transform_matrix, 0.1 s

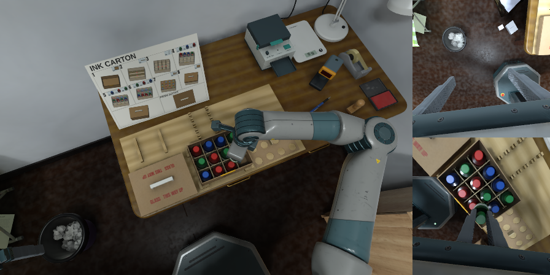R 507 -297 166, 1 0 -100, 60 -80 0, 24. L 498 392 300, 0 0 -100, 0 -100 0, 128. Base. Camera 358 -89 993, 28 -16 -95, -48 -88 1
right matrix: 0.800 0.600 0.008 0.507 0.600 -0.800 0.004 -0.297 0.009 0.001 -1.000 0.166; gripper: 0.024
left matrix: 1.000 0.000 -0.002 0.498 0.000 -1.000 0.000 0.392 -0.002 0.000 -1.000 0.300; gripper: 0.128
base: 0.000 0.000 0.000

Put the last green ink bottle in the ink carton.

right matrix: 0.779 0.627 0.002 0.488 0.627 -0.779 0.000 -0.327 0.001 0.001 -1.000 0.162; gripper: 0.000
left matrix: 1.000 0.000 -0.002 0.498 0.000 -1.000 0.001 0.392 -0.002 -0.001 -1.000 0.300
